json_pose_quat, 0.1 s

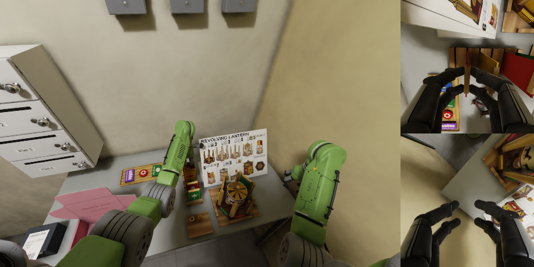R 461 -410 224, 12 -6 -99, 49 87 0, 26, tips 18 -21 147, 18 21 147, -18 20 146, -18 -21 146. L 628 82 151, 0 0 -100, -97 -25 0, 4, tips 19 10 146, 18 -10 146, -18 -11 146, -18 9 146. Base. Camera 118 0 839, 74 2 -67, 2 -100 0
{"right": {"position": [0.461, -0.410, 0.224], "rotation": [0.066, 0.251, 0.966, -0.016], "gripper": 0.026, "thumb": [0.018, -0.021, 0.147], "index": [0.018, 0.021, 0.147], "middle": [-0.018, 0.020, 0.146], "ring": [-0.018, -0.021, 0.146]}, "left": {"position": [0.628, 0.082, 0.151], "rotation": [0.001, -0.791, 0.612, 0.002], "gripper": 0.004, "thumb": [0.019, 0.010, 0.146], "index": [0.018, -0.010, 0.146], "middle": [-0.018, -0.011, 0.146], "ring": [-0.018, 0.009, 0.146]}, "base": [0.000, 0.000, 0.000]}

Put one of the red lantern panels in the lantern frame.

{"right": {"index": [0.018, 0.020, 0.147], "ring": [-0.018, -0.020, 0.146]}, "left": {"position": [0.628, 0.082, 0.170], "gripper": 0.000, "thumb": [0.019, -0.009, 0.135], "index": [0.018, 0.021, 0.127], "middle": [-0.018, 0.018, 0.128], "ring": [-0.018, -0.021, 0.128]}}
